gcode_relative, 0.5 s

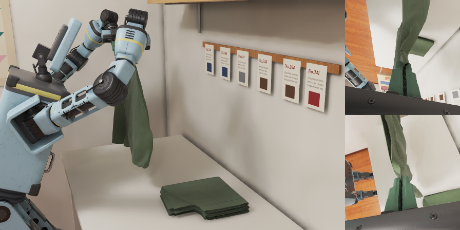R 457 -173 1371, 5 57 -82, 100 -9 0, 3. L 462 180 1369, 1 -58 -82, 100 1 0, 3. Base. Camera 32 -1806 1589, 33 91 -26, 94 -35 -3

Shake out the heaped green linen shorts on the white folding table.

T1 G91 G1 X-11.1 Y-4.5 Z-0.5 A-0.1 B1.6 C-2.2 S2.1
T2 G91 G1 X11.5 Y-7.2 Z-0.5 A0.5 B-2.6 C-2.6 S0.3
